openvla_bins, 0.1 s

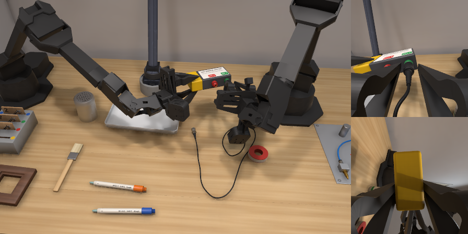R 60 -98 866, 83 -37 42, -10 -83 -55, 32. L 155 -89 837, -22 -51 83, 96 5 28, 26. Camera 662, 1 -74 -67

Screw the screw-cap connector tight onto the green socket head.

128 128 128 128 128 128 85 128 128 128 138 150 92 101
